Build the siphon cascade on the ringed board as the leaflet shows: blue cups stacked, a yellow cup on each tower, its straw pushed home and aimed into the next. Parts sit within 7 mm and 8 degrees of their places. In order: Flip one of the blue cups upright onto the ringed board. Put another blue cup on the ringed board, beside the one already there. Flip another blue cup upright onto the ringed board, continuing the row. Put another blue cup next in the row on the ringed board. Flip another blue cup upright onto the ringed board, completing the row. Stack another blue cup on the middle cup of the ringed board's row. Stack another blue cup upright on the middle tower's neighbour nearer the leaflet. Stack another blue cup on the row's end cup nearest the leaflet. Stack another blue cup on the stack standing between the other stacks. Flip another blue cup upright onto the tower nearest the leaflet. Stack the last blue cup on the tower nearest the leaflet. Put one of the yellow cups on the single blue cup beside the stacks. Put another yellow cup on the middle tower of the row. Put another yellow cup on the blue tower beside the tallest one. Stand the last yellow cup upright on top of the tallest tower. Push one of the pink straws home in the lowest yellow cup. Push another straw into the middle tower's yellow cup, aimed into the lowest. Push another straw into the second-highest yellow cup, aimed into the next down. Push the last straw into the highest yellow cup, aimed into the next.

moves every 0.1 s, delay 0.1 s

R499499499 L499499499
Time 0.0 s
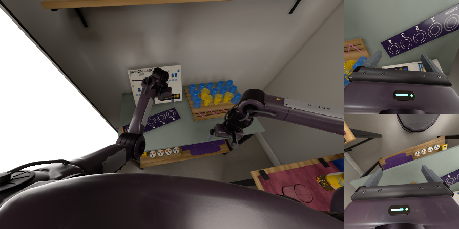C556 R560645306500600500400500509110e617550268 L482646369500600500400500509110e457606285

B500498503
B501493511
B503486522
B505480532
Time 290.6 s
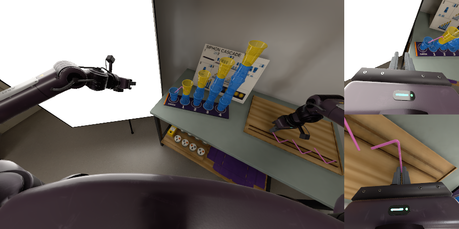C556 R650659327499600510400500494004e622557258 L444605373531566568593493465016e372556269

R485475507510498506500 L540507487486489474500
R471476514518496511500 L545507487483488473500e510508518
R462476517523495513500 L547508487481488473500
R457477518525495514500 L546507488480488473500
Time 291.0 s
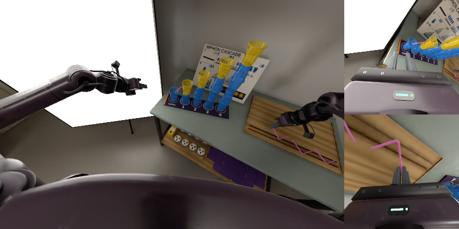C556 R643649330491597523401493490004e626554248 L461609368545566560587453485022e375559274

R454479517524495513500 L546508488478488474500
R451479516522495512500 L546508489477488475500
R450479515522496512500 L546508488476489477500
R449479514521496511500 L545507489474489478500
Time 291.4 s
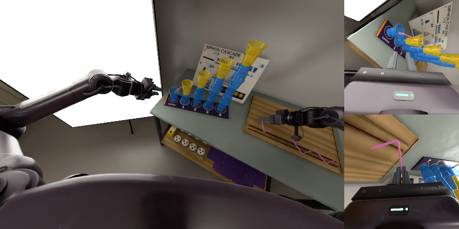C555 R624640338472580553404480478004e628553233 L482612363561563549562424521022e381566282

R449480513520497510500 L546507488473490478500
R450480512520497510500 L546508488473490480500
R450480511520497510500 L545508488472490482500e527519517
R450480511520497510500 L546506489471491482500
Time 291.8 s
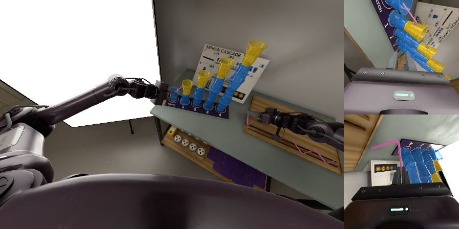C556 R603632345458555572409475467004e628552228 L503616358574558535530426560022e391575289

R450480510520498509500 L546506490470492483500
R450480510520498509500e498513523 L546506490470492485500
R451480510520498509500e496516529 L546506491470493487500
R452479509520499509500 L546506492470494488500
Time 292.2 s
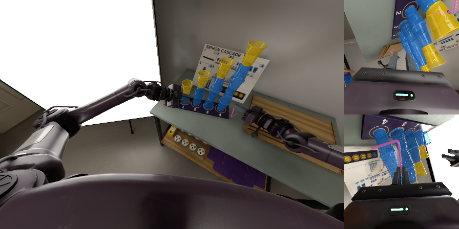C556 R581623350449525582414474456004e627556234 L524619354584550520504457590022e405584295

R455481506519499508500 L543505494472495490500
R460482504518499507500 L538503496476496492500
R471486501513499506500 L527502497483498495500
R482491500508500504500 L516501498490499497500
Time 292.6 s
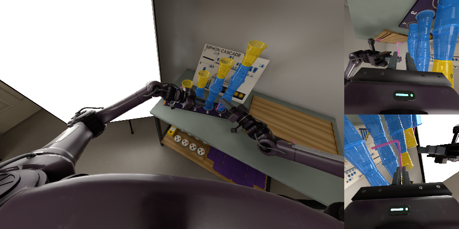C556 R562615353446495584418478447004e624566246 L544622352590542507493498600022e422591299

R491494499504500502500 L507499499496499498500
hold
hold
hold
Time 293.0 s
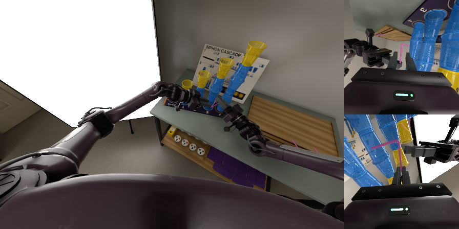C556 R557613353447486584419478445004e622570249 L549623351592540504492508599022e427592299

hold
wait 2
L498498499
hold
hold
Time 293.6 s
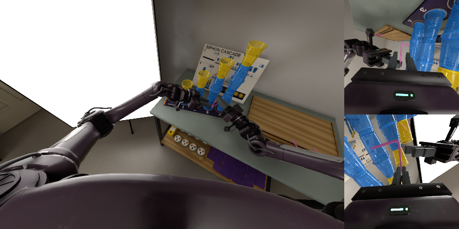C556 R557613353447487584419478445004e622570249 L548622351592540504492508599022e427592300

hold
L502501499
L506503499
L510505499
L512506499500499501500
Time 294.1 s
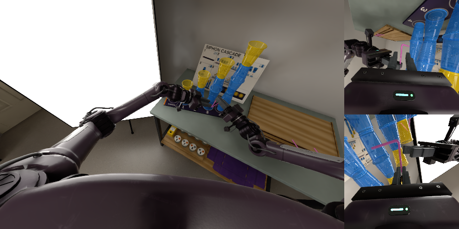C556 R557613353447487584419478445004e622570249 L550624351592540504492508599022e428592300

L511505499
L509504500
R498499499 L506502499
L502501499
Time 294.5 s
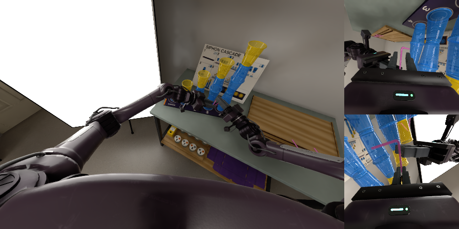C556 R557613353447487584419478445004e622570249 L555626352591541505491508599022e433592300

hold
hold
L499499498500500500478
hold
L499499499
